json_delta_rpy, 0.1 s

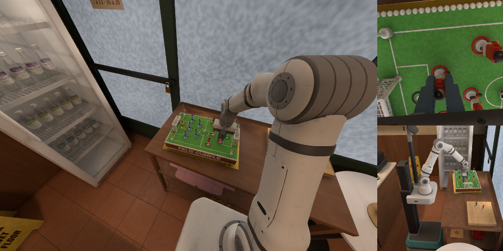R 485 179 101, 0 0 -100, -10 100 0, 12. Base. Camera -2 181 679, 64 26 -72, 38 -92 0

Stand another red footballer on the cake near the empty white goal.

{"arm": {"grip": 0.21}}
